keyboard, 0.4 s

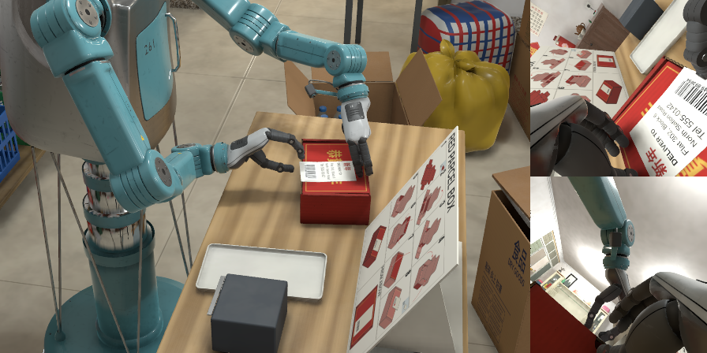R 59 934 1469, 88 47 -5, 46 -89 -3, 29, tips 15 25 124, 21 69 125, 4 69 126. L 199 931 1442, 22 97 -4, -5 5 100, 26, tips 12 -26 124, 21 -67 125, 4 -67 125. Base. Camera 1020, 0 55 83, 100 0 0

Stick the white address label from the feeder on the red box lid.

R> d8 f1 L> z4 thumb 3 0 0
